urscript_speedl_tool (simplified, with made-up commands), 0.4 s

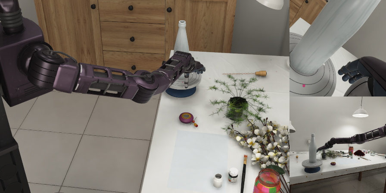R 170 952 1434, 9 98 15, 49 -17 86, 81, tips 13 -11 103, 18 90 104, 3 87 106, -10 90 102, -23 88 85. Camera 1809, -1 59 81, 100 2 0

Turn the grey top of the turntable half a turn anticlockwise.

speedl(in_tool([-0.063, -0.120, -0.146, 0.00, 0.00, 0.00]), a=5)
rq_move(0)
set_thumb([0.000, 0.000, 0.000])
set_index([0.000, 0.000, 0.000])
set_middle([0.000, 0.000, 0.000])
set_ring([0.000, 0.000, 0.000])
set_little([0.000, 0.000, 0.000])
